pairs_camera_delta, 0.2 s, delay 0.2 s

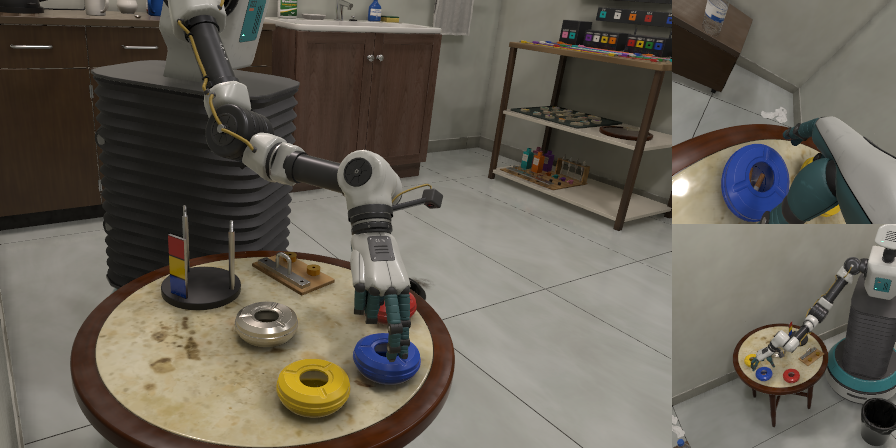R 71 151 844, -6 93 36, 22 36 -91, 96, tips 15 -12 123, 24 106 124, 7 106 126, -10 41 66, -22 39 60. Base. Camera 1030, 6 -92 -38

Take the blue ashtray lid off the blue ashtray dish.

position x=+3 y=-2 z=+3 rotation rx=+0.0 ry=+1.1 rz=+0.4 thumb thumb_x=-1 thumb_y=+0 thumb_z=+0 index index_x=+0 index_y=+0 index_z=+0 middle middle_x=+0 middle_y=+0 middle_z=+0 ring ring_x=+0 ring_y=+0 ring_z=+0 little little_x=+0 little_y=+0 little_z=+0 | base forward=+0 left=+0 turn_left=+0.0
